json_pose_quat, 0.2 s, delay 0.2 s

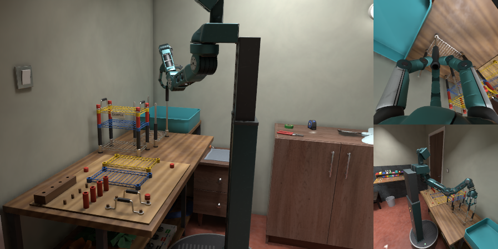R 332 -523 335, 1 -2 -100, 7 100 -2, 15, tips 0 -17 152, 13 8 152, -14 8 152. Base. Camera 17 1510 603, 9 -97 -24, -100 -9 2
{"arm": {"position": [0.332, -0.523, 0.335], "rotation": [0.003, 0.037, 0.999, -0.010], "gripper": 0.015, "thumb": [0.000, -0.017, 0.152], "index": [0.013, 0.008, 0.152], "middle": [-0.014, 0.008, 0.152]}, "base": [0.000, 0.000, 0.000]}

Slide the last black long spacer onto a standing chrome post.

{"arm": {"position": [0.331, -0.523, 0.270], "rotation": [0.003, 0.037, 0.999, -0.013], "gripper": 0.001, "thumb": [0.000, -0.012, 0.150], "index": [0.010, 0.003, 0.150], "middle": [-0.011, 0.003, 0.150]}}
